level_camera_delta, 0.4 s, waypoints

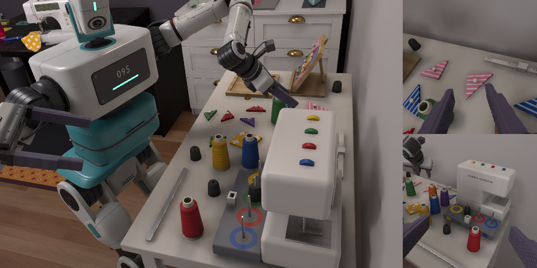R -293 396 590, 90 40 15, 14 7 -99, 128. L 210 547 953, 66 71 24, 23 12 -97, 50. Base. Camera 703, -6 56 82, 99 11 0

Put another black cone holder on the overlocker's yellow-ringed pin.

R500501500500500500500 L602525604504466487500 B500500500
